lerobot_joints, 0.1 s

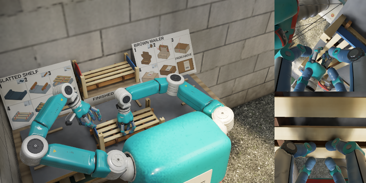R joints 98 11 -67 85 101 -93 -129, 332 94 101, -18 4 -98, -71 -69 10, 26, tips 0 -19 122, 21 0 123, 0 20 122, -20 0 123. L joints 113 91 -87 113 -32 88 124, 325 259 259, -28 -45 -85, 14 85 -50, 41, tips 0 27 123, 27 0 123, 0 -27 123, -27 0 123. Torso joints 350. Base. Camera -638 501 1293, 68 -33 -66, -45 -89 -2
{"right_j1.pos": 97.9, "right_j2.pos": 10.7, "right_j3.pos": -66.5, "right_j4.pos": 85.1, "right_j5.pos": 101.3, "right_j6.pos": -93.2, "right_j7.pos": -129.0, "right_grip.pos": 20, "right_thumb_x.pos": 0.0, "right_thumb_y.pos": -18.7, "right_thumb_z.pos": 121.9, "right_index_x.pos": 20.8, "right_index_y.pos": 0.0, "right_index_z.pos": 122.6, "right_middle_x.pos": 0.0, "right_middle_y.pos": 20.5, "right_middle_z.pos": 122.4, "right_ring_x.pos": -20.0, "right_ring_y.pos": 0.0, "right_ring_z.pos": 123.1, "left_j1.pos": 113.4, "left_j2.pos": 91.4, "left_j3.pos": -86.7, "left_j4.pos": 113.3, "left_j5.pos": -32.1, "left_j6.pos": 88.0, "left_j7.pos": 123.9, "left_grip.pos": 33, "left_thumb_x.pos": 0.0, "left_thumb_y.pos": 27.2, "left_thumb_z.pos": 123.3, "left_index_x.pos": 27.2, "left_index_y.pos": 0.0, "left_index_z.pos": 123.2, "left_middle_x.pos": 0.0, "left_middle_y.pos": -27.5, "left_middle_z.pos": 123.1, "left_ring_x.pos": -27.4, "left_ring_y.pos": 0.0, "left_ring_z.pos": 123.3, "t1.pos": 349.6, "forward.pos": 0.0, "left.pos": 0.0, "turn_left.pos": 0.0}

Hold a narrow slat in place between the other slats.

{"right_j1.pos": 96.2, "right_j2.pos": 9.4, "right_j3.pos": -65.1, "right_j4.pos": 79.6, "right_j5.pos": 105.4, "right_j6.pos": -95.5, "right_j7.pos": -132.8, "right_grip.pos": 9, "right_thumb_x.pos": 0.0, "right_thumb_y.pos": -8.1, "right_thumb_z.pos": 116.9, "right_index_x.pos": 1.9, "right_index_y.pos": 0.0, "right_index_z.pos": 112.8, "right_middle_x.pos": 0.0, "right_middle_y.pos": 2.4, "right_middle_z.pos": 113.3, "right_ring_x.pos": -1.0, "right_ring_y.pos": 0.0, "right_ring_z.pos": 113.5, "left_j1.pos": 113.4, "left_j2.pos": 91.4, "left_j3.pos": -86.7, "left_j4.pos": 113.2, "left_j5.pos": -32.1, "left_j6.pos": 88.0, "left_j7.pos": 123.8, "left_grip.pos": 33, "left_thumb_x.pos": 0.0, "left_thumb_y.pos": 27.4, "left_thumb_z.pos": 123.7, "left_index_x.pos": 27.9, "left_index_y.pos": 0.0, "left_index_z.pos": 123.5, "left_middle_x.pos": 0.0, "left_middle_y.pos": -27.1, "left_middle_z.pos": 123.0, "left_ring_x.pos": -27.8, "left_ring_y.pos": 0.0, "left_ring_z.pos": 123.6, "t1.pos": 349.4, "forward.pos": 0.0, "left.pos": 0.0, "turn_left.pos": 0.0}
